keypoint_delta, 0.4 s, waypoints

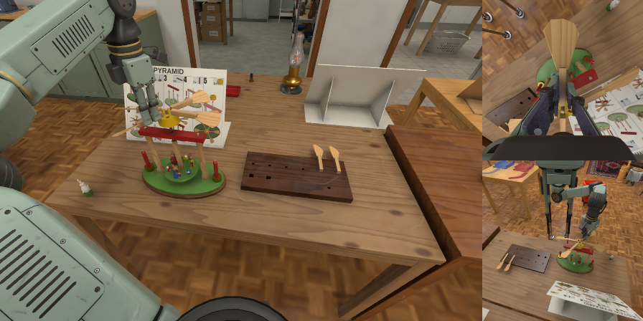R -236 305 484, 0 100 0, -75 0 66, 11. Base. Camera 592, 0 69 72, 100 0 0

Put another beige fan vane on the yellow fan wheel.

R500500500508500492491500507 B500500500
